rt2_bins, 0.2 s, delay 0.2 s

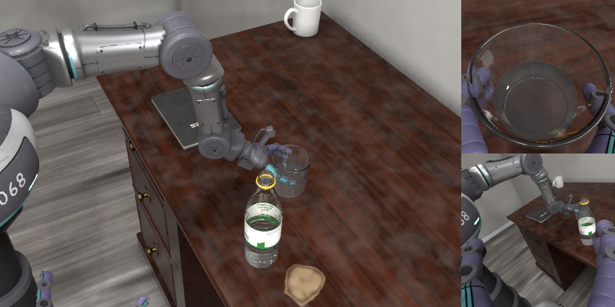R 296 -118 361, -15 98 -12, 97 12 -23, 83, tips 0 -50 96, 8 49 97, -8 49 97. L 386 422 66, 80 31 -51, 36 -93 -1, 71, tips 0 41 96, 8 -42 97, -8 -40 97. Camera 518 -360 829, -23 70 -68, 95 31 0

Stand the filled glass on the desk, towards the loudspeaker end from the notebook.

0 128 128 128 128 128 128 0 128 128 128 128 128 128 128 128 128 126 128 141 128 128 130 87 128 127 128 128 128 128 128 128 128
